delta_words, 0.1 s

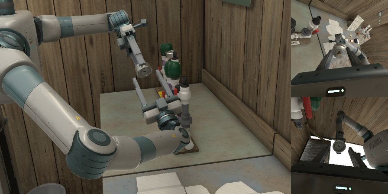R -17 357 1127, -32 -57 76, -95 21 -24, 77. L -33 330 1163, 32 57 -75, -2 -79 -61, 60. Base. Camera 682, -2 36 93, 100 6 0

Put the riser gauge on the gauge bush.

R left 7 up 13 away 17 L right 0 tipaway 0 close 10 B500500500
